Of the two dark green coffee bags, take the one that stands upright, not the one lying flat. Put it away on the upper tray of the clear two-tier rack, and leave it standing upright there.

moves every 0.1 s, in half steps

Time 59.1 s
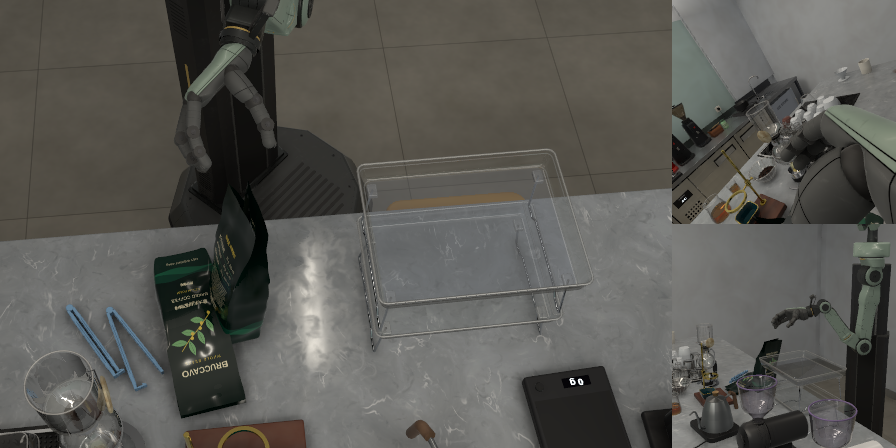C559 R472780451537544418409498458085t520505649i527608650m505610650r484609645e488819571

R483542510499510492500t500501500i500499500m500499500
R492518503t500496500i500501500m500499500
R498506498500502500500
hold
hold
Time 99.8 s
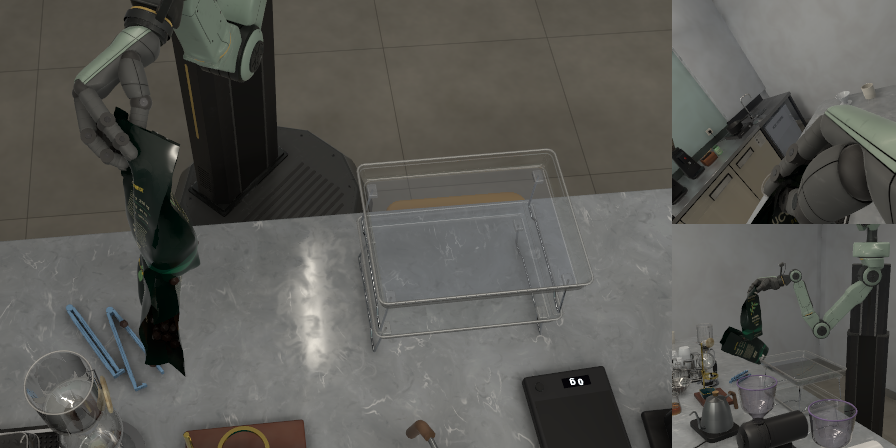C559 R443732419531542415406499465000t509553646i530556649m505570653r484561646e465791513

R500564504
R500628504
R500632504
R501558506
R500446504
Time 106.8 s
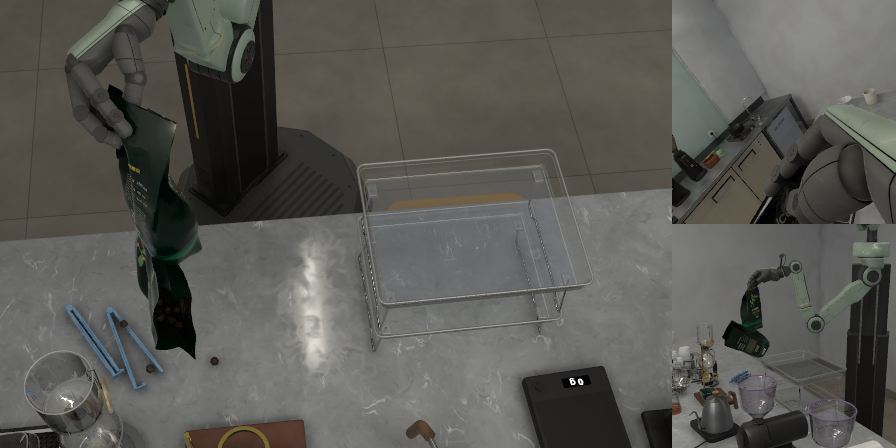C559 R443724419532542415406500465000t509554645i530556649m505570653r484561647e463785508

hold
hold
hold
hold
hold
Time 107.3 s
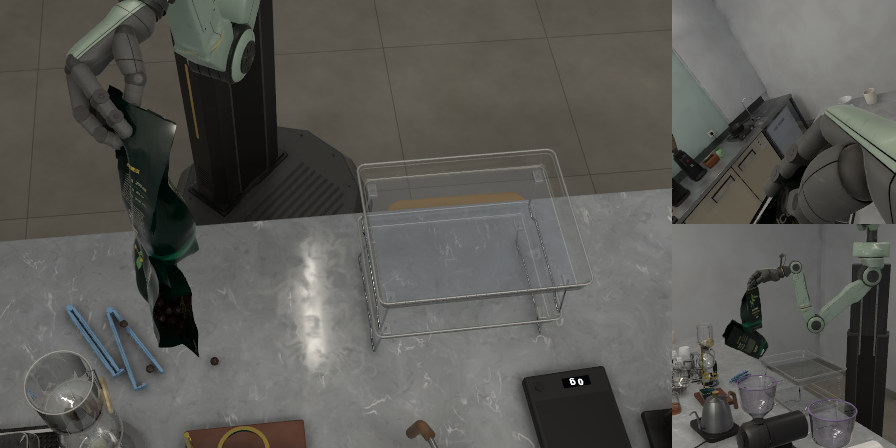C559 R443724419531542415406499465000t509554645i530556649m505570653r484561646e463785508

hold
hold
R500480504
R500468504
R500472504
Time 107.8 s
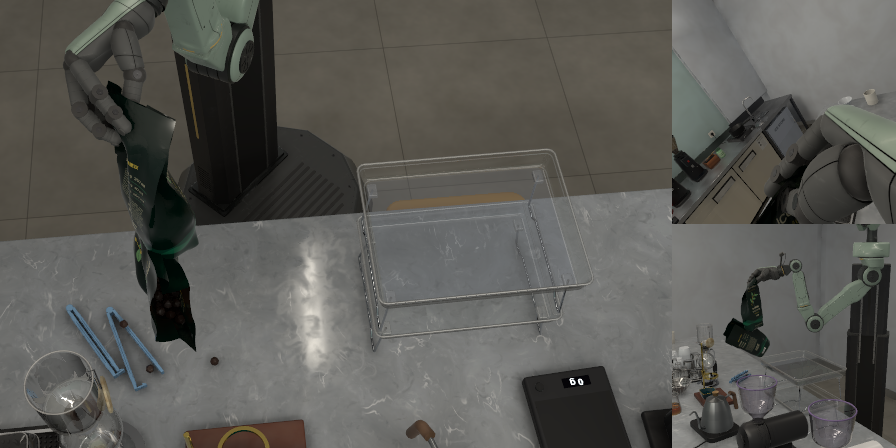C559 R443721419531542415406499465000t509554645i530556649m505570653r484561646e462783506

R500498504
R500552504
R500602502
R500626502
R500626504
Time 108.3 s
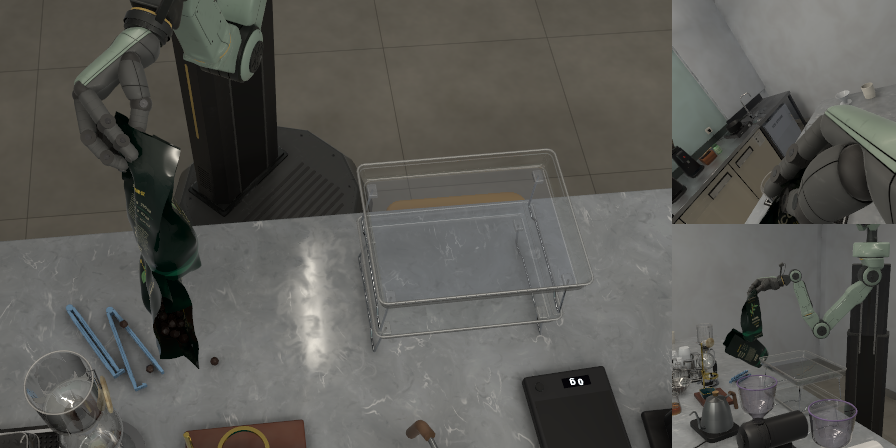C559 R443740419532543415406500465000t509554645i530556649m505570653r484561646e467796518

R501614506
R501524506
R500418504
R500362504
R500362504
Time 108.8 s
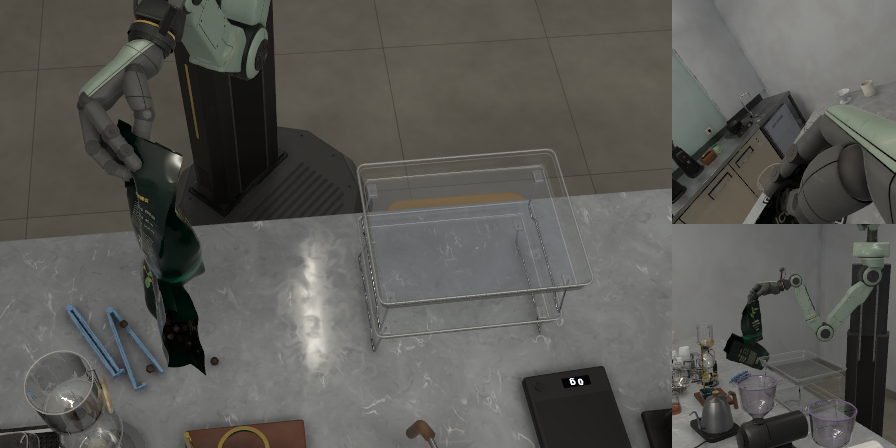C559 R443739419531542415406499465000t508554645i530555649m505570653r483562647e467795518

R500370504
R500452504
R500562504
R500626502
R500630502
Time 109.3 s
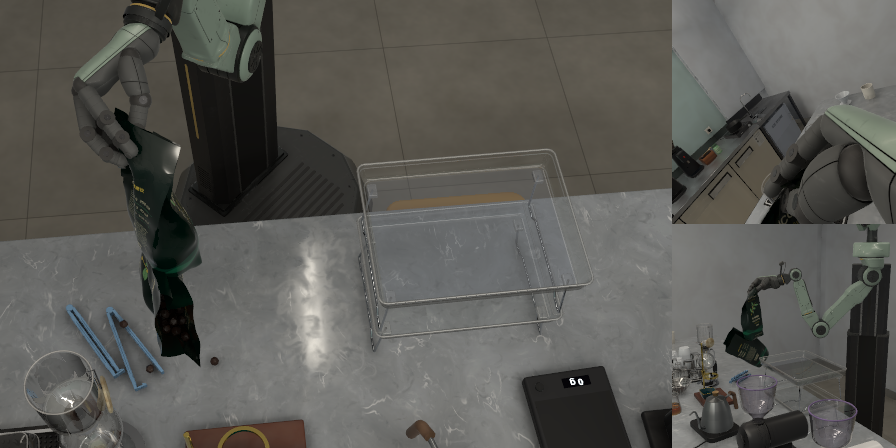C559 R443738419532543415406500465000t508554645i530555649m505570653r483561647e466795517

R501622506
R501548506
R501438506
R500368504
R498362502
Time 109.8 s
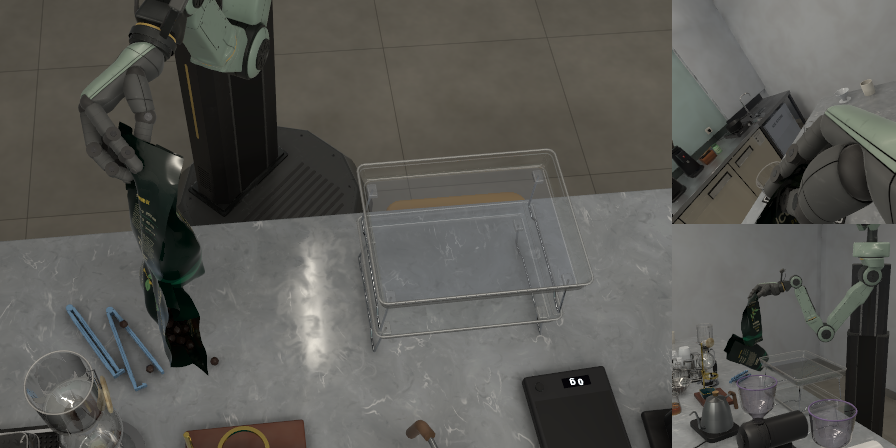C559 R443740419531542415406499465000t508554645i530555648m505570653r483562647e467796519

R500364502
R500434504
R501542506
R500618504
R500630502
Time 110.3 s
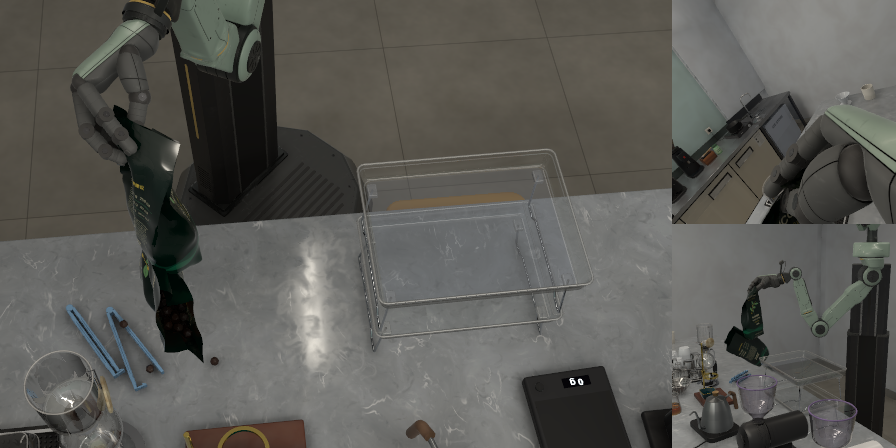C559 R443737419532543415406500465000t508554645i530555648m505570653r483561647e466794516

R500626504
R501566506
R501458506
R500378504
R500362502
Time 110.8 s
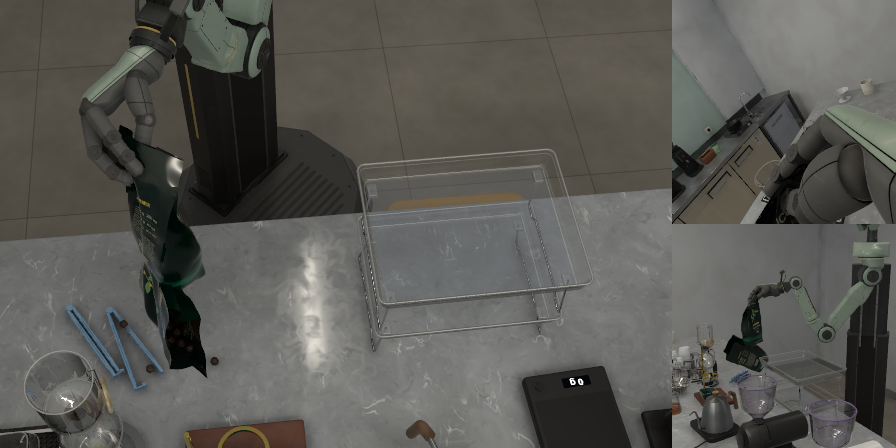C559 R443742419531542415406499465000t508554645i530555648m505570653r483562647e467797520

R500362502
R500414504
R501520506
R500604504
R500630502
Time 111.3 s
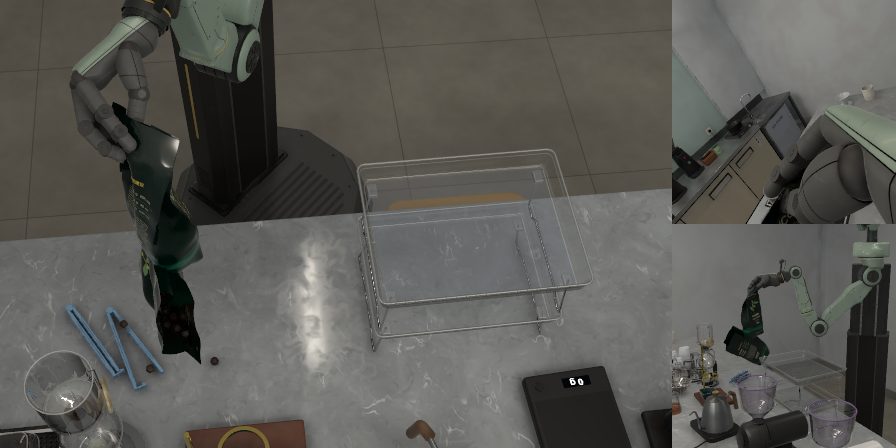C559 R443735419532543415406500465000t508554645i530555648m505570653r483561647e466793515

R500626504
R501586506
R500480504
R500390504
R500360504
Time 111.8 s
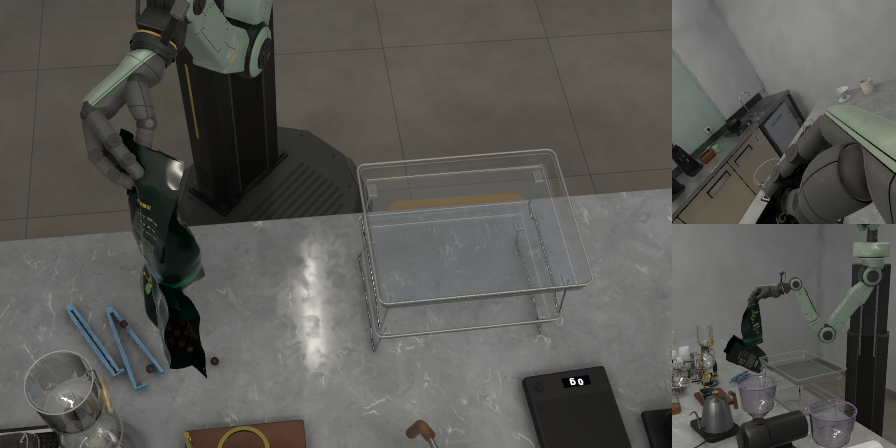C559 R443743419531542415406499465000t508554645i530555648m505570653r483561647e468798521

R499364504
R500396504
R500496504
R500592504
R500630502
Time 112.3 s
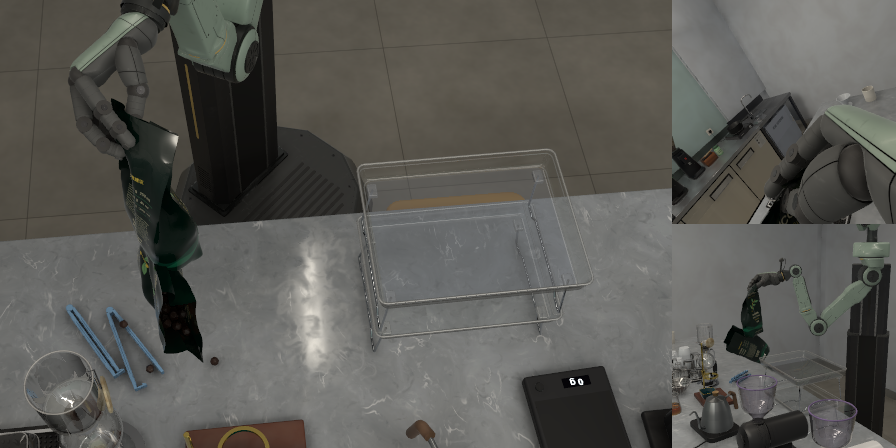C559 R443734419532543415406500465000t508554645i530555648m505570654r483562647e465792514

R502628504
R500602504
R500504504
R500404504
R500360504
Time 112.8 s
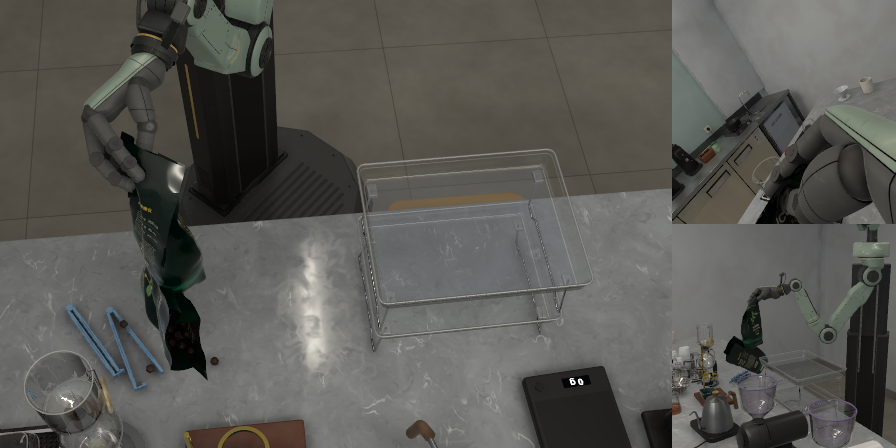C559 R443745419531542415406499465000t508554645i530555648m505570654r483561647e468799522

R499362504
R500380504
R501476506
R500578504
R500630502
